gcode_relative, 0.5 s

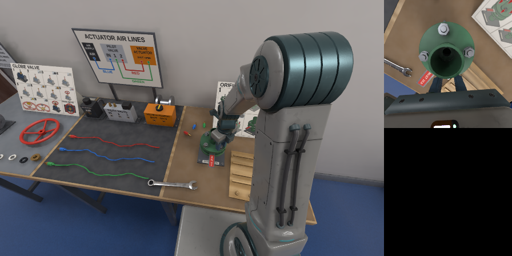R 444 90 130, 0 0 -100, 70 -71 0, 27. Base. Camera 1 162 741, 65 10 -75, 14 -99 0

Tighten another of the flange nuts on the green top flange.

G91 G1 X0.6 Y-0.5 Z-0.2 A0.0 B0.0 C-3.8 S0.0
